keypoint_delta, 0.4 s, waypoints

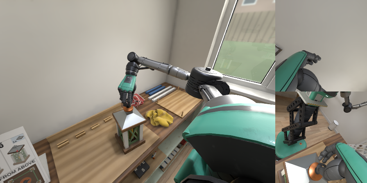R -35 333 467, 0 100 0, -33 0 -94, 13, tips 15 45 122, 21 72 125, 4 73 125, -13 52 120, -22 42 51. L -532 12 38, 55 -2 84, 83 9 -55, 96, tips 15 12 123, 21 -106 124, 4 -106 125, -13 -107 122, -28 -104 102. Base. Head -44 30. Camera 656, 0 50 87, 100 -1 0

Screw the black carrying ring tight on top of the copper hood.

R499499498497501486501501513t499502498m500500500r501495498l500499501 L500500500500500499500500499 B500500500 E501500
